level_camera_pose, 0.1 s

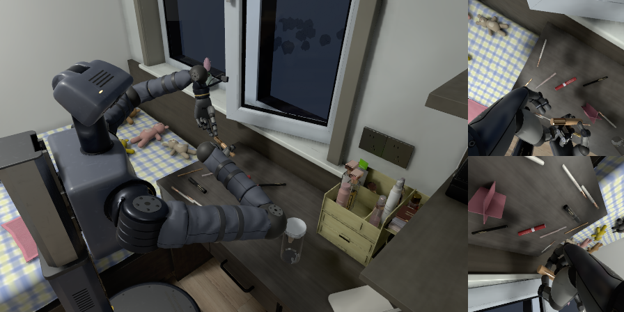R -10 685 1010, 59 8 81, -46 85 26, 3, tips 17 33 106, 18 58 108, 7 45 63, -10 43 56, -22 41 51. L -79 630 1069, 30 59 -75, 16 -81 -57, 32, tips 15 -23 124, 24 -70 125, 6 -70 125, -10 -40 66, -21 -39 60. Base. Camera 880, 0 57 82, 100 0 0
R497671502559508581454585526003t500500500i500500500m500500500r500500500l500500500 L480658517530559425516419443032t500500500i500500500m500500500r500500500l500500500 B500500500

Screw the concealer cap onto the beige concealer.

R498670505571500570460582540000t501506497i501494497l501499501 L481654522544557431515420442032r499500500
